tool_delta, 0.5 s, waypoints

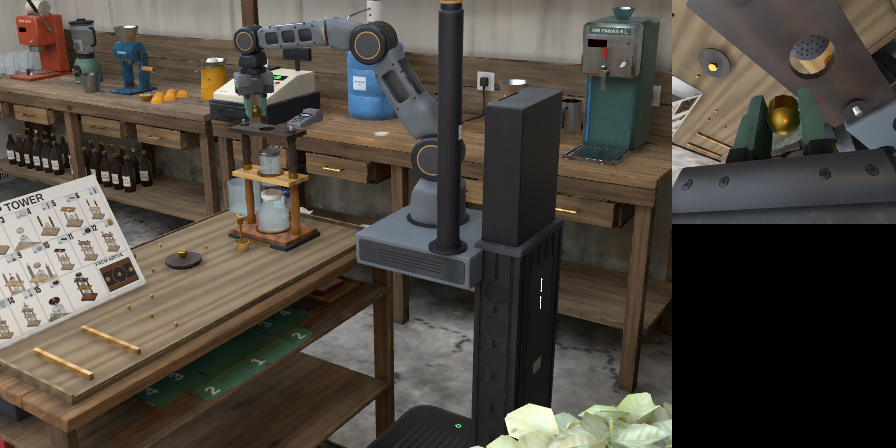R -230 452 2125, 0 100 0, 95 0 30, 27. Base. Camera 833, -1 34 94, 100 4 0

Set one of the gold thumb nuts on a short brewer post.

R574479504501500440473 B500500500
